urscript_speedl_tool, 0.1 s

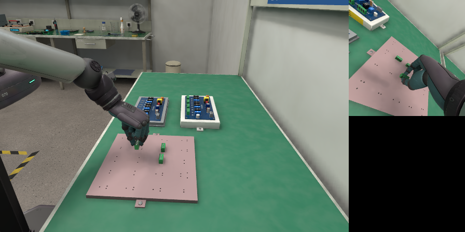R -103 371 569, 0 100 0, 100 0 -6, 0, tips 15 35 124, 16 57 126, 6 44 65, -10 41 57, -22 41 52. Base. Camera 422, 1 45 89, 100 -2 0

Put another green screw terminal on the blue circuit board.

speedl(in_tool([0.243, -0.047, -0.003, 0.00, 0.00, 0.00]), a=5)
rq_move(254)
set_thumb([0.000, 0.000, 0.000])
set_index([0.000, 0.000, 0.000])
set_middle([0.001, 0.011, -0.007])
set_ring([0.000, 0.000, 0.000])
set_little([0.000, 0.000, 0.000])
set_base([0.000, 0.000, 0.00])
